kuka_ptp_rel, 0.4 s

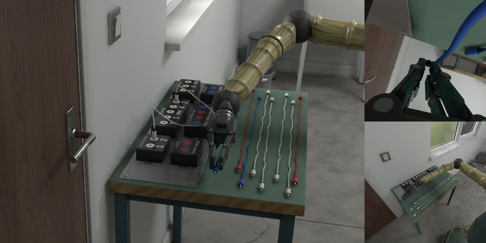R joints 94 27 70 90 -1 -21 86, 819 170 74, 10 94 -32, -99 10 -2, 12. Torso joints 512. Camera 845 1581 802, 5 -91 -40, -100 -6 2

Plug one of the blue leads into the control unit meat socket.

PTP_REL {A1 13.64, A2 -0.28, A3 -6.93, A4 -3.20, A5 -9.48, A6 -14.70, A7 3.87}
GRIP(0.0)
